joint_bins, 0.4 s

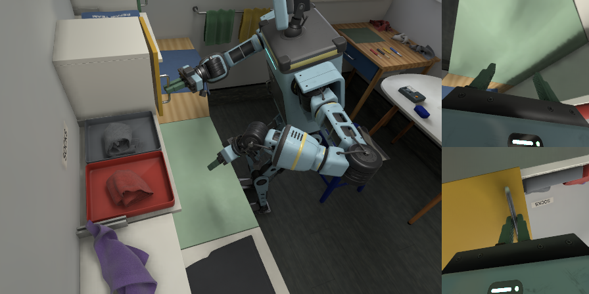R joints 81 -5 -58 96 -6 -69 49, 591 149 392, 90 41 -17, -42 91 0, 10. L joints 86 95 -65 127 88 -59 -22, 419 402 249, 43 -22 -88, 77 60 23, 80. Torso joints 443. Base. Camera 575 979 1012, -17 -64 -75, -98 15 10

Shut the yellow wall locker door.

129 126 128 125 126 127 129 0 128 128 128 129 128 128 128 186 128 128 128 128
